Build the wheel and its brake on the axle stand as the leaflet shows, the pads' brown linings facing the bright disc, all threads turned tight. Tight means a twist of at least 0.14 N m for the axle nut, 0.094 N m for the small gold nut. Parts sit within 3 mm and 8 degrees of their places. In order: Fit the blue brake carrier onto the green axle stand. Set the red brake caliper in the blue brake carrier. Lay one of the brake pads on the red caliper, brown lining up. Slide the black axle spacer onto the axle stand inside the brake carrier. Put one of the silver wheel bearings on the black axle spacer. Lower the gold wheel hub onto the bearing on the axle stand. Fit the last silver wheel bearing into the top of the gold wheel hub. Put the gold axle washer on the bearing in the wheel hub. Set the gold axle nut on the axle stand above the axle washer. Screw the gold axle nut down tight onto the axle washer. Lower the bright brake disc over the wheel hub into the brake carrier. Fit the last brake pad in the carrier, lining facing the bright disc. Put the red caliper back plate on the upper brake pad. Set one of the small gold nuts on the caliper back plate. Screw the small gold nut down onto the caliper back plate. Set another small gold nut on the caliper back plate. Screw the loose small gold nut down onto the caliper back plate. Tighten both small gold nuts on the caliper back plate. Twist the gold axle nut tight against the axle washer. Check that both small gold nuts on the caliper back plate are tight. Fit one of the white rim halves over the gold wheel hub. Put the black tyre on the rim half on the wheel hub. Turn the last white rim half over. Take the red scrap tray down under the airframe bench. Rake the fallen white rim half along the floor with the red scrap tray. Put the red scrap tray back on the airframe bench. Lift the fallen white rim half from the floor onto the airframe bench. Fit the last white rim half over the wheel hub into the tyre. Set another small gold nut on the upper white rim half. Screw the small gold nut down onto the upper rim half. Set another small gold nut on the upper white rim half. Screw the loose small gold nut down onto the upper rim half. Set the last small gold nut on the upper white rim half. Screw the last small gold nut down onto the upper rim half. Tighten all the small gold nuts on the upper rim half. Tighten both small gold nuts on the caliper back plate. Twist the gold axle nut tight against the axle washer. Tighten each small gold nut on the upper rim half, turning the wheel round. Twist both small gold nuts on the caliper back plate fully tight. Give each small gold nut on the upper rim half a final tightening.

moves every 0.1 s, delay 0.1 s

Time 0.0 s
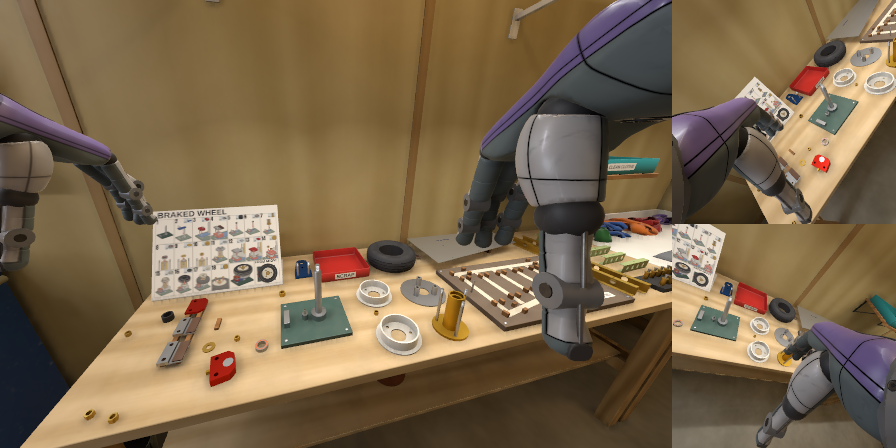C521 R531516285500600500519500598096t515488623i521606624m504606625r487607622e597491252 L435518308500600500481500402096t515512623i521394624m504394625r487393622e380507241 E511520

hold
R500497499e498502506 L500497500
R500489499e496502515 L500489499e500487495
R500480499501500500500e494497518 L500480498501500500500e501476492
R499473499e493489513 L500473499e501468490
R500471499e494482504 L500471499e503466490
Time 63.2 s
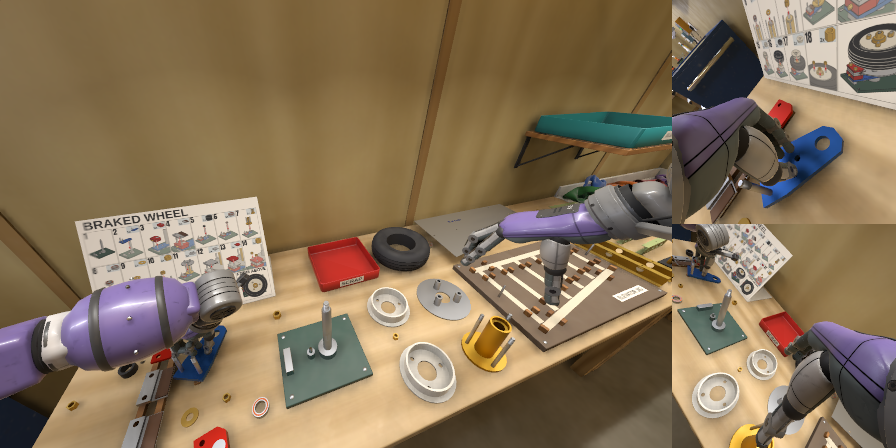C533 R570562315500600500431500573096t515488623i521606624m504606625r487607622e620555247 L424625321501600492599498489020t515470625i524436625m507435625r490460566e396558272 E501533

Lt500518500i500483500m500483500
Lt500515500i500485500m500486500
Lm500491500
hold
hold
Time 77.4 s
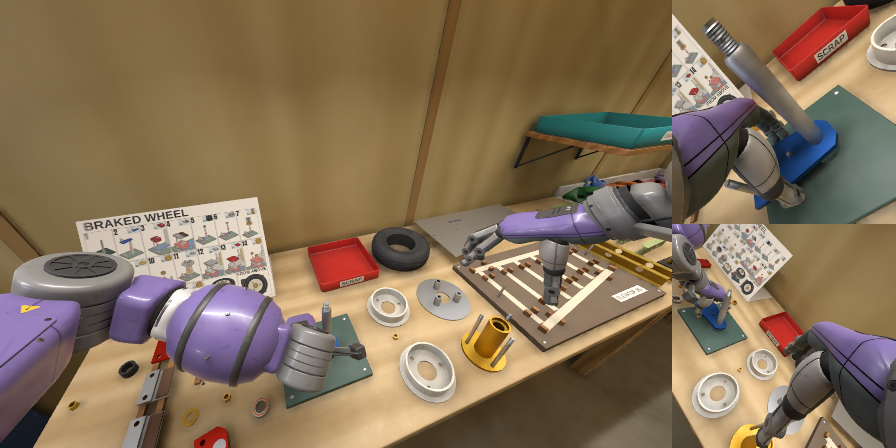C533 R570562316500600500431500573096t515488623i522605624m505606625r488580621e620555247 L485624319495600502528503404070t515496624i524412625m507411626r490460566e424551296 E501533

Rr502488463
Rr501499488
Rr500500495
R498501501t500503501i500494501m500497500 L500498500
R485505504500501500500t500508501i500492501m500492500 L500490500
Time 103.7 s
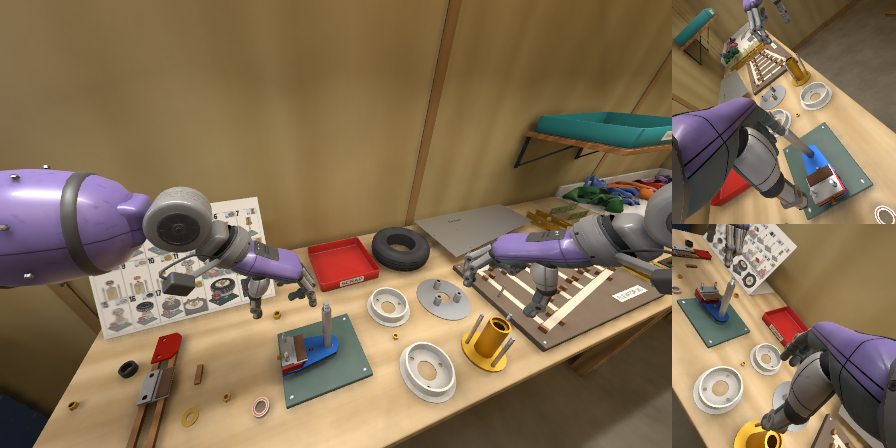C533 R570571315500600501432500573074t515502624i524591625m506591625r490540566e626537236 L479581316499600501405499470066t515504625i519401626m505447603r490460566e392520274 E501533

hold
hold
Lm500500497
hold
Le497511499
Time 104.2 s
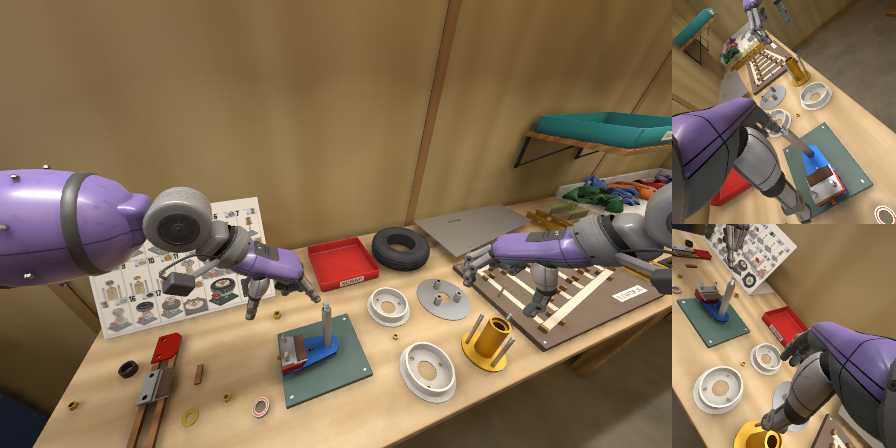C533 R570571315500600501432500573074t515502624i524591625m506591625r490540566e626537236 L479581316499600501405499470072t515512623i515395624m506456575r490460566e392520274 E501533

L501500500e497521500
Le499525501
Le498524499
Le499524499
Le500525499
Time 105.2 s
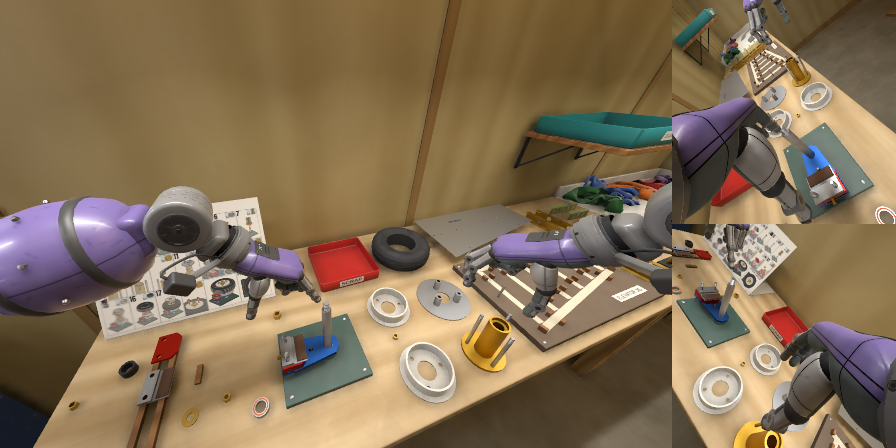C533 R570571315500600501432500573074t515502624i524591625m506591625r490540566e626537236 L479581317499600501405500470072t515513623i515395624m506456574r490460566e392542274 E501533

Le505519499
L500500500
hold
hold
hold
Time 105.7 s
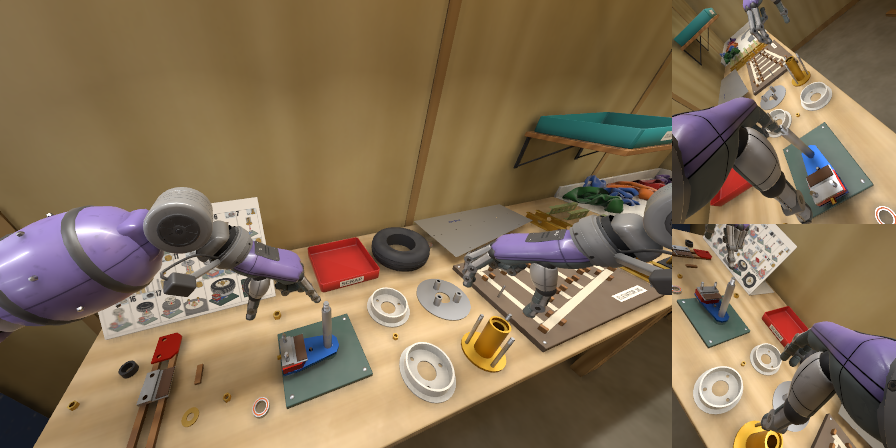C533 R570572315500600501432500573074t515502624i524591625m506591625r490540566e626537236 L479581317499600501405499470072t515513623i515395624m506456574r490460566e394550274 E501533

L498483500t500493502i500502501
L495466501500499499500t500488502i500507502
L485456505499495498500t500485501i500511501
L475456511498491497500t500489500i500511500
L462464517496488496500t500491499i500508499
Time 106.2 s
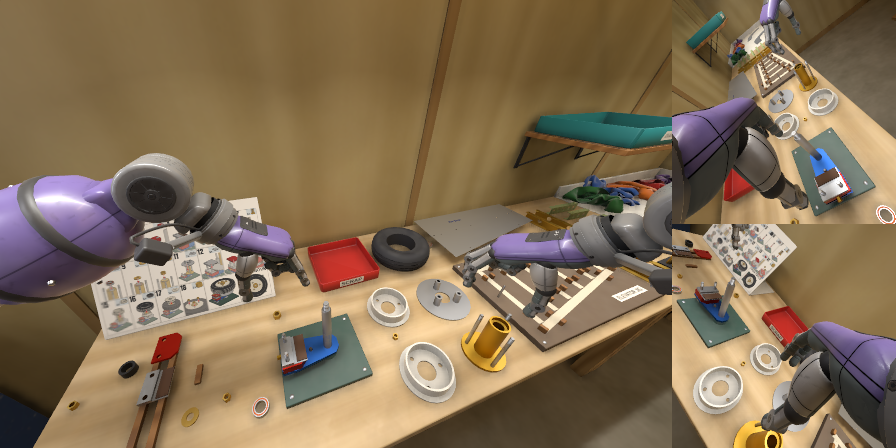C533 R570572315500600501432500573074t515502624i524591625m506591625r490540566e626537236 L474567318501600500406501466053t515498625i515406626m506456574r490460566e393546274 E501533

L455478522496486495500t500489500i500509500
L449488526496483494500t500488500i500512500
L449496526495483494500t500495500i500512500
L448500526495483495500t500498500i500504500
L448500526496483495500t500498500i500503500
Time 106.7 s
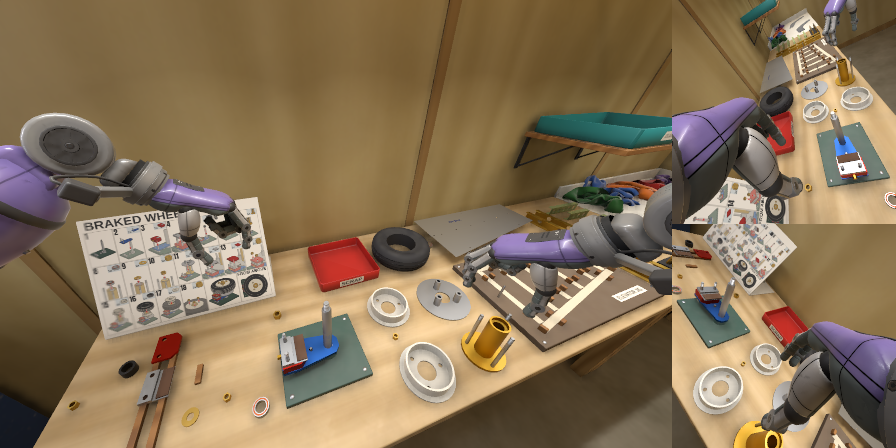C533 R570572315500600501432500573074t515502624i524591625m506591625r490540566e626537236 L451559330512599494419506441032t515485625i516422626m506456574r490460566e386541266 E501533

L447501527496483495500e493495488
L447501526496483495500t500499500i500503500
L447502525496482495500t500493499i500509499m500500498r500500498
L448504522496482494500t500499500i499500500m501500500r499500500
L448511516496483494500m500500501r500500501
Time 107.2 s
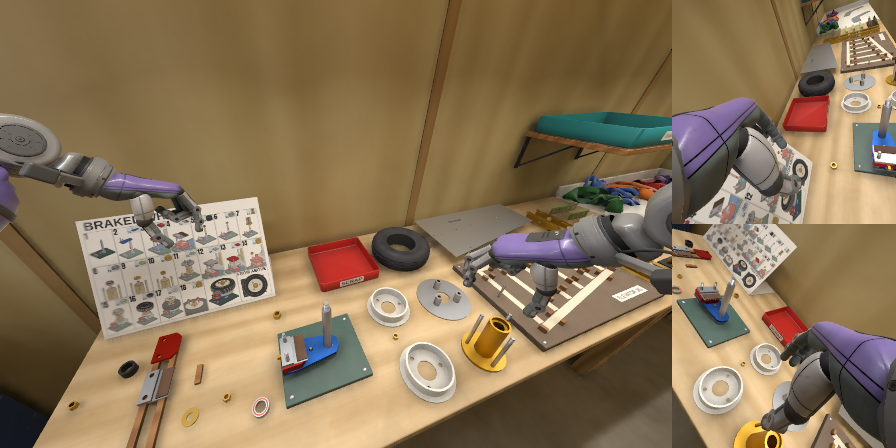C533 R570571315500600501432500573074t515502624i524591625m506591625r490540566e626537236 L424559343525597492442508419024t515481624i516428625m506456573r490460565e383539261 E501533

L450518508496484495500m500500501r500500501
L455525498496485496500
L463529489497487497500
L469533482497489497500
L476534478498492497500
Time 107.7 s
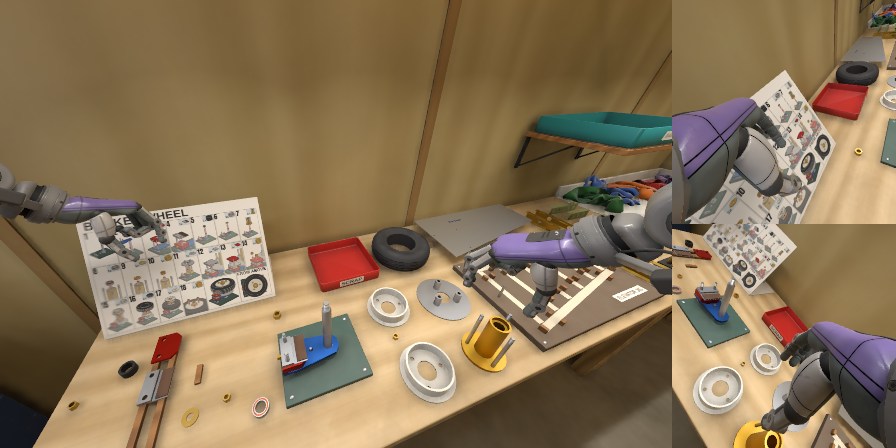C533 R570571315500600501432500573074t515502624i524591625m506591625r490540566e626537236 L401570344535593493466506406028t515483625i515424626m506456574r490460566e381540254 E501533

L479536476498493498500
L481535476498493498500
L481536475498493498500
L480535474498493498500
L481534474498493498500
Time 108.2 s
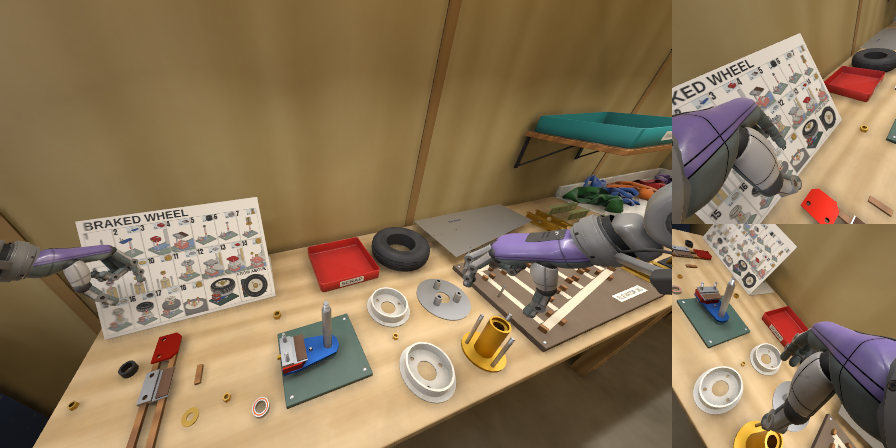C533 R570571315500600501432500573074t515502624i524591625m506591625r490540566e626537236 L390589331540592495479503402028t515483625i515424626m506456574r490460566e376537240 E501533

L480535474498493498500
L481536475499494498500
L480536475499494498500
L483532478498494498500
L485526481498495498500
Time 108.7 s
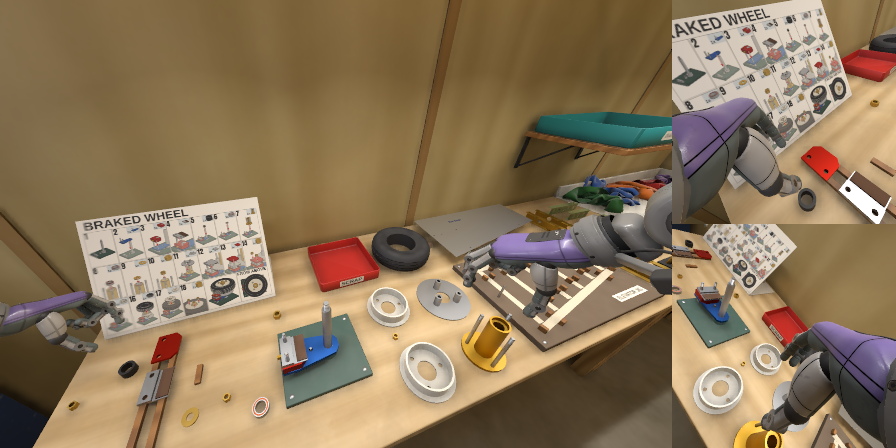C533 R570571315500600501432500573074t515502624i524591625m506591625r490540566e626537236 L380607318544590497491501400028t515483625i515424626m506456574r490460566e375532233 E501533

L492516488499497499500
hold
hold
hold
hold
hold
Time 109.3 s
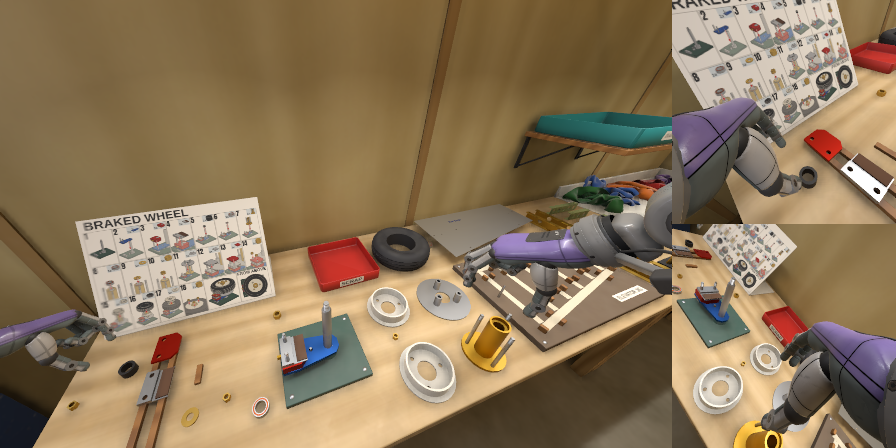C533 R570571315500600501432500573074t515502624i524591625m506591625r490540566e626537236 L377612314545589498495500400028t515483625i515424626m506456574r490460566e375532233 E501533

hold
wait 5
Le500503500
hold
hold
hold
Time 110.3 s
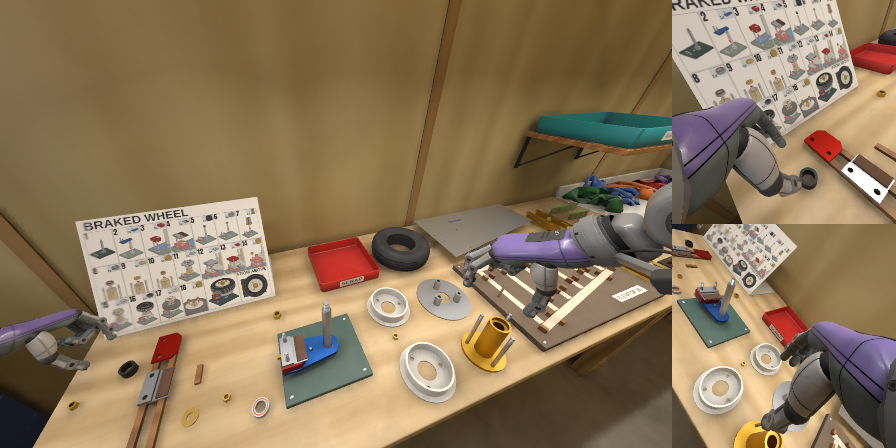C533 R570571315500600501432500573074t515502624i524591625m506591625r490540566e626537236 L377612314545589498495500400028t515483625i515424626m506456574r490460566e375533233 E501533

Le500501500
Le500501500
Le501501500
hold
hold
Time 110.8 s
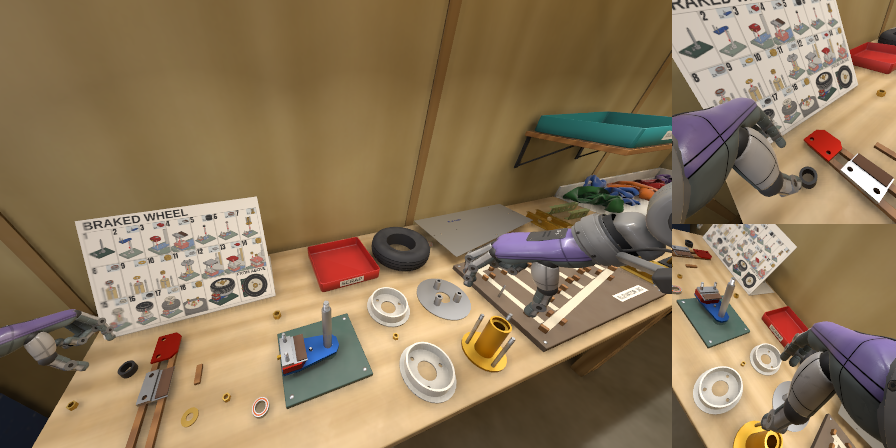C533 R570571315500600501432500573074t515502624i524591625m506591625r490540566e626537236 L377612314545589498495500400028t515483625i515424626m506456574r490460566e375533232 E501533

hold
hold
L508509499
L515519499
L519526498
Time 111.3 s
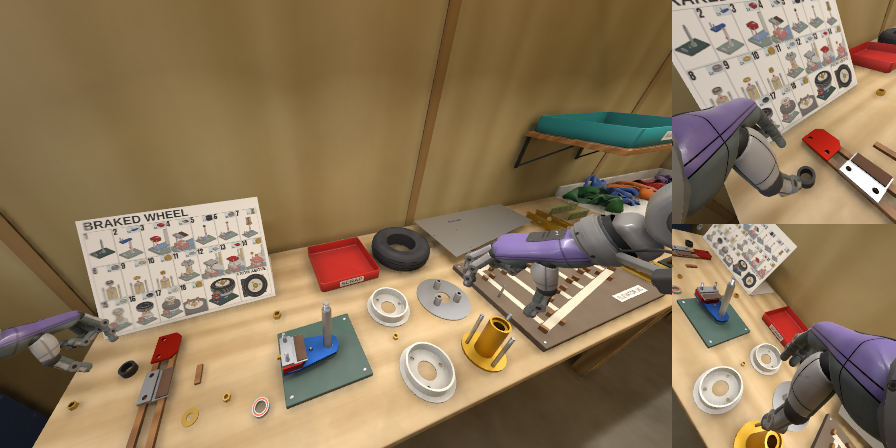C533 R570571315500600501432500573074t515502624i524591625m506591625r490540566e626537236 L380615314545589498495500400028t515483625i515424626m506456574r490460566e375533232 E501533

L516526499500499500500
L510526499
L504524500
L500518500
L500513500
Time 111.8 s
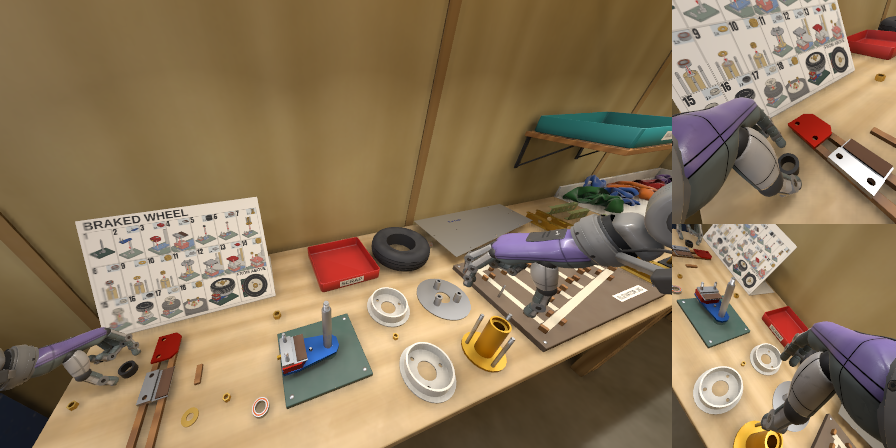C533 R570571315500600501432500573074t515502624i524591625m506591625r490540566e626537236 L385628313546589498495500400028t515483625i515424626m506456574r490460566e375538236 E501533

L500507499
hold
hold
hold
Lt499495500i500505500
Lt499494500i500506500
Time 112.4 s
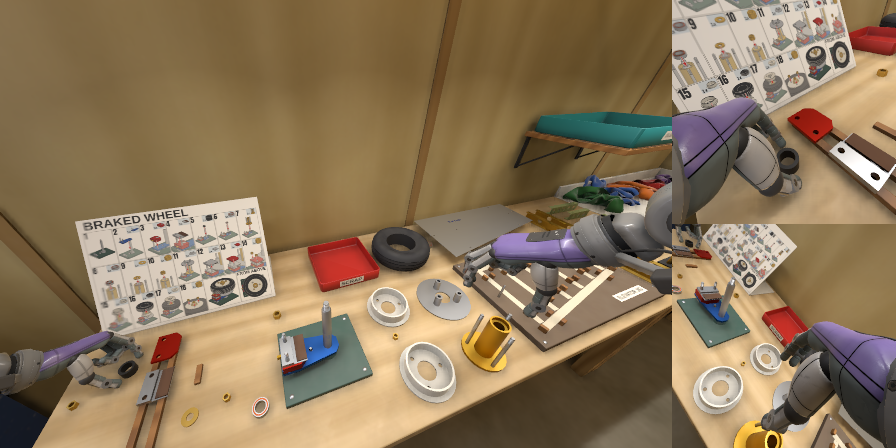C533 R570571315500600501432500573074t515502624i524591625m506591625r490540566e626537236 L385630313545589498495500400028t516482625i515423626m506456574r490460566e376541236 E501533

hold
Lt499495500i500506500
Lt499495500i500506500
Lt499495500i500507500
L500502500t499494499i500507499
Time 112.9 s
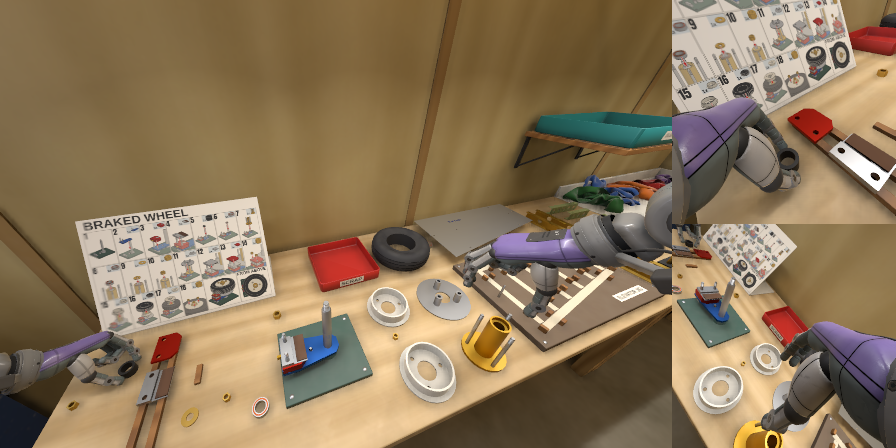C533 R570571315500600501432500573074t515502624i524591625m506591625r490540566e626537236 L385630313545589498495500400018t516477625i515431626m506456574r490460566e376541236 E501533

Lt499494499i500508499
Lt499496499i500505499
Lt500491498i501510497m500500498r500500498
Lt500486496i502515495m500500497r500500497
Lt500484496i502516495m500500497r500500497
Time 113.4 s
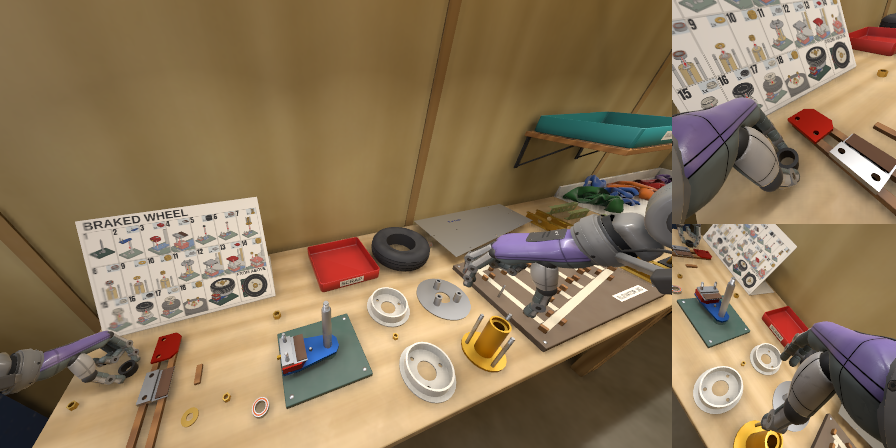C533 R570571315500600501432500573074t515502624i524591625m506591625r490540566e626537236 L385630314545589498495500400014t516474625i515434625m506456573r490460565e376541236 E501533

Lt500485496i502515496m500500497r500500497
Lm500500497r500500497
Lm500500497r500500497
hold
Lm500500497r500499497
L500498500
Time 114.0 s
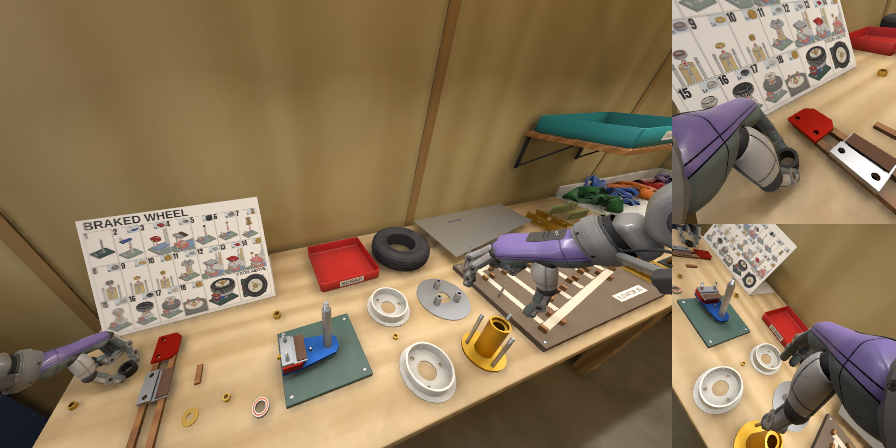C533 R570571315500600501432500573074t515502624i524591625m506591625r490540566e626537236 L385630314545589498495500400014t516474624i515435625m507456568r490460560e376541237 E501533

L500490500m500500497r500499498
L503479502t500487497i502513497m500500497r500499498
L509469508500501500500t499491498i501509498
L519467516500503499500t499493498i501507498m500499499r500499499
L530472525500504499500r500499501
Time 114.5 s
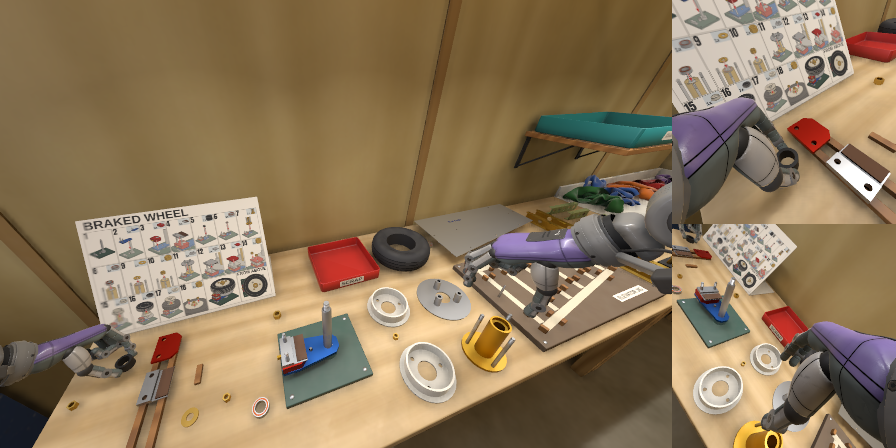C533 R570571315500600501432500573074t515502624i524591625m506591625r490540566e626537236 L387622315545589498495500400014t516474624i515434626m507456564r490458556e375537234 E501533

L537480531500504500500t500491498i501509498m500500501
L541482534500505500500t501492499i501507499r500500501
L542482534500505500500
L542483534500505500500i501508498m500500501
L542483535500504500500t500493499
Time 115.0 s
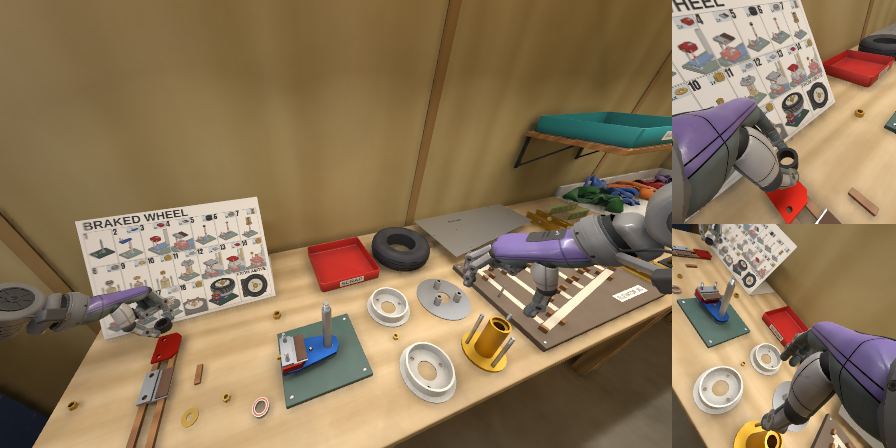C533 R570571315501600501432500573074t515502624i524591625m506591625r490540566e626537236 L405611330545589494487500401015t515474624i515434626m507456564r490457557e376540241 E501533

L540483534500504500500
L541482531501504500500
L544482527501505500500
L546482521500505500500
L550481513500505500500
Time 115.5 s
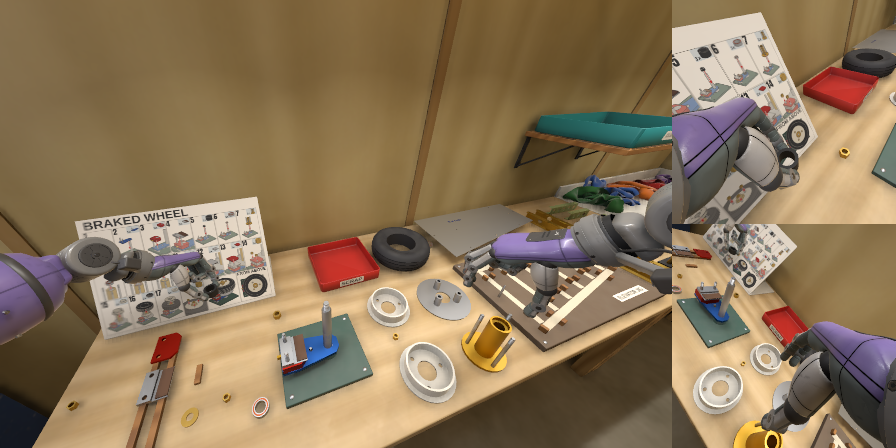C533 R570571315501600501432500573074t515502624i524591625m506591625r490540566e626537236 L427601346545589491479500402015t515475625i515434626m507456565r490457557e383548256 E501533

L550480503500505500500
L551480493500506500500
L549481485500506500500t501490498i501508498
L548482480500505499500t501489497i502510497m500499499
L547483477500505499500t501488497i502511497r500500499
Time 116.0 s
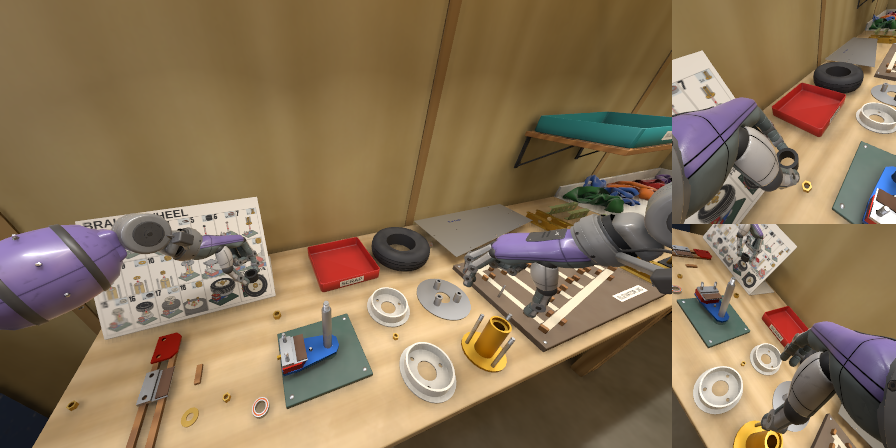C533 R570571315501600501432500573074t515502624i524591625m506591625r490540566e626537236 L454591346543589486469500405015t515475625i515434626m507456565r490457557e387549265 E501533

L546483475500505500500t501487496i502513496
L546483475500505500500t501485496i502514496m500500499
L546483475500505500500i502515496
L547483475500505500500r500499499
L547483475500505499500
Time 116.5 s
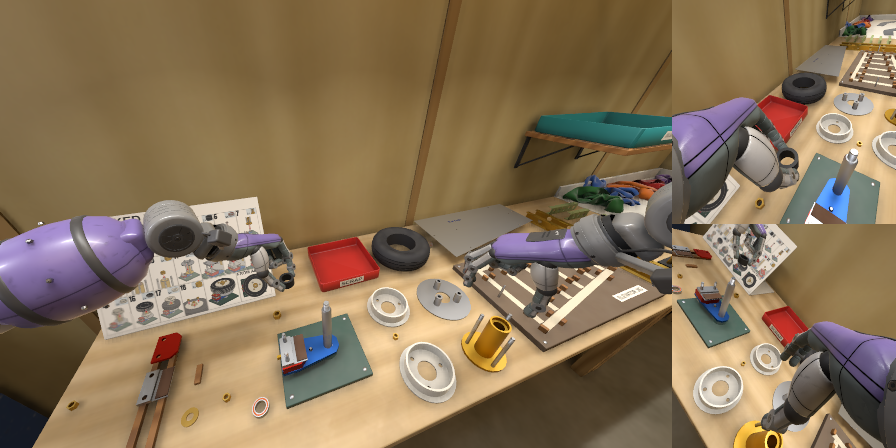C533 R570571315500600501432500573074t515502624i524591625m506591625r490540566e626537236 L478582333542589483461500408014t516474624i515435625m507455563r490457556e391549271 E501533

L542489478499504499500e516500520
L530503484499503500500
L517512491500502500500
L507509496t501487497i502513497
L501503499t500491498i501509498m500500499
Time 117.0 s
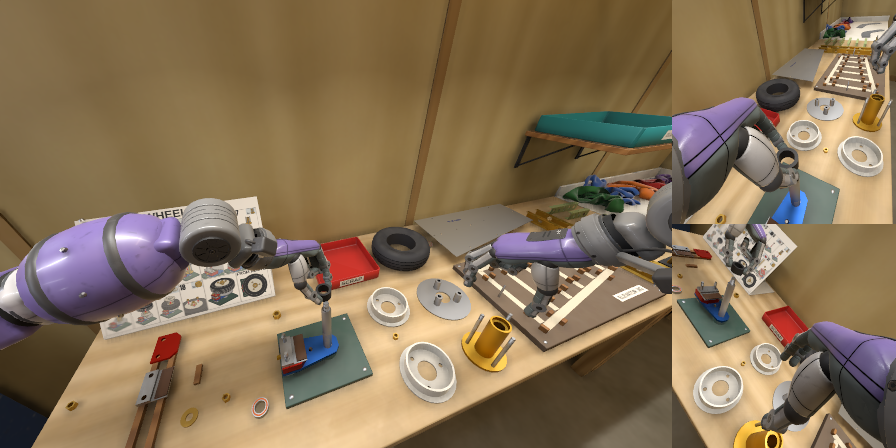C533 R570571315500600501432500573074t515502624i524591625m506591625r490540566e626536236 L496580323541589480455500411014t516474624i515435626m507455563r490456556e398550278 E501533

Lt500493498i501507498m499500500r500501501
Lm500500501
L500502500t501493499m500500502r500501502
L501506499500500501500
L501511499
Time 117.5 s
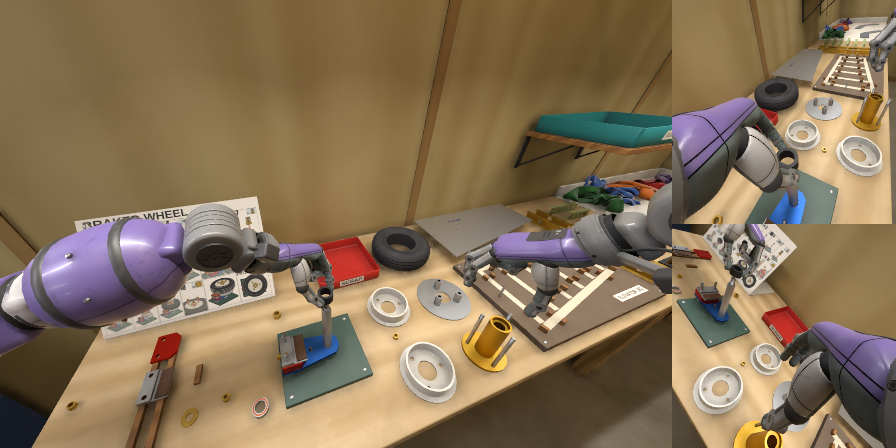C533 R570571315500600501432500573074t515502624i524591625m506591625r490540566e626536236 L496581323541589480455500411015t516474624i515434625m507455564r490458557e398551278 E501533

L501513499
L500513500
L500512500
L500511500
L500509500
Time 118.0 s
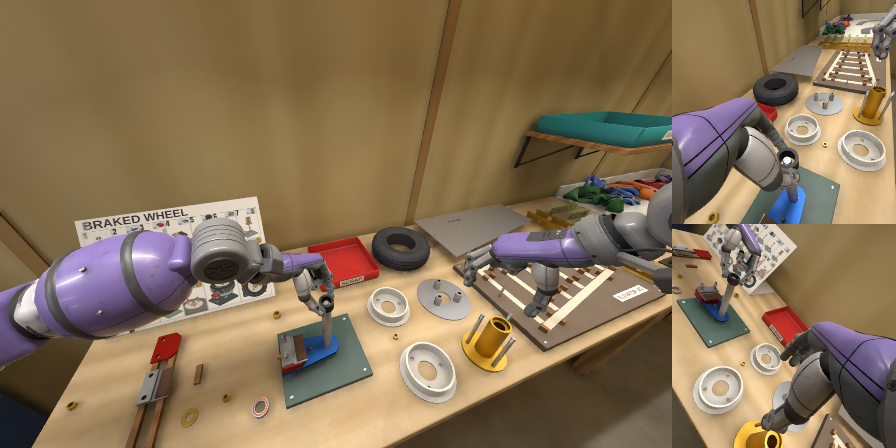C533 R570571315500600501432500573074t515502624i524591625m506591625r490540566e626536236 L496587323540589480455500411015t516474625i515434625m507455564r490458558e398553277 E501533

L500506500
hold
hold
hold
L500511500
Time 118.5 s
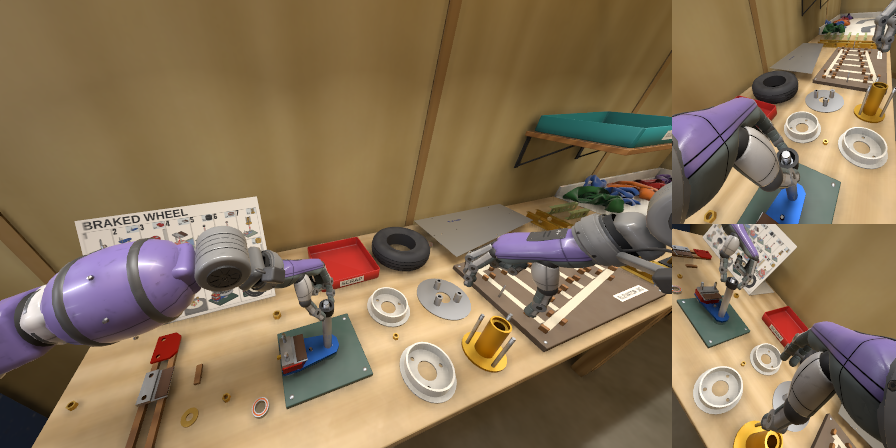C533 R570571315500600501432500573074t515502624i524591625m506591625r490540566e626536236 L496589323540589480455500411015t516474625i515434625m507455564r490458558e399555277 E501533

L500522500
L500529500499500500500
L500528500
L500528500
L500528500
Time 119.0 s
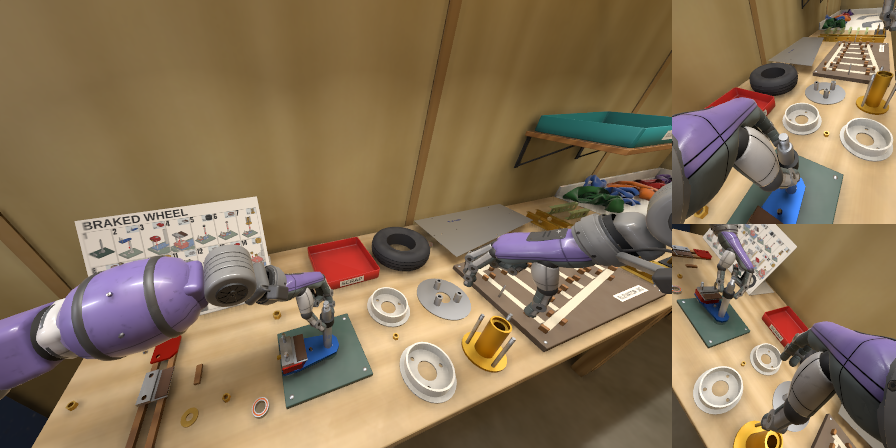C533 R570571315500600501432500573074t515502624i524591625m506591625r490540566e626536236 L496600323540589479455499411015t516475625i515434625m507455564r490458558e399559275 E501533

L500527500500500499500e502508496
L500528500
L499527500
L500526500499499500500
L500520500
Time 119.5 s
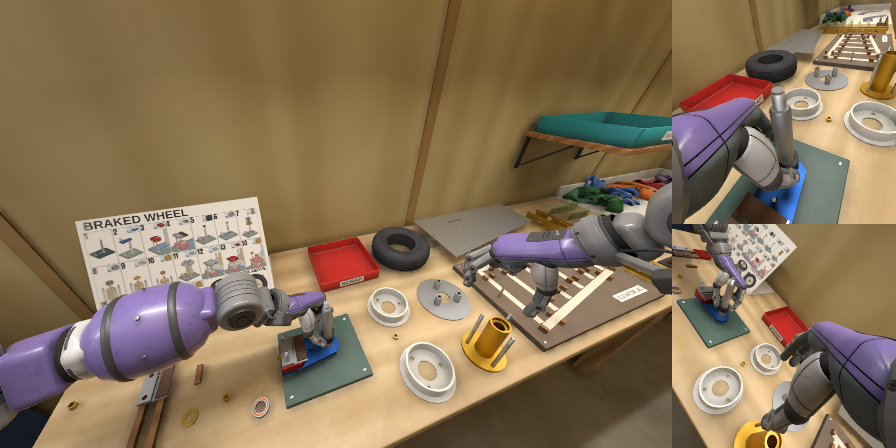C533 R570571315500600501432500573074t515502624i524591625m506591625r490540566e626537236 L496614323541589479455499411015t516475625i515434625m507455564r490458558e401565273 E501533

L500513500500500500500
Lt499492498m500500501
L500502500
Lt499490498i501508499
Lt499489497i501509498m500500499r500500499
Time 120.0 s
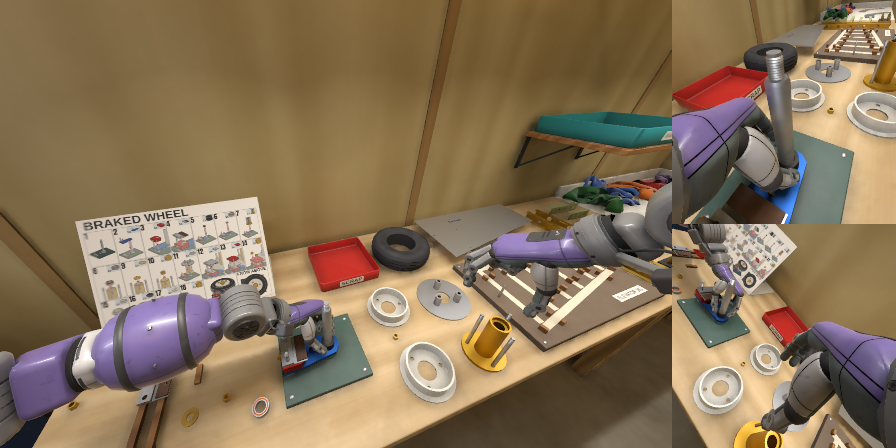C533 R570571315500600501432500573074t515502624i524591625m506591625r490540566e626537236 L496620323541588479455499411015t516475625i515435625m507455565r490458558e402567273 E501533

Lt500491498i501507498
Lt500497499i500502499m500500499
Lt500501500i500499500m500500501r500500501
Lt500502500i500499500
Lt500502500i500498500
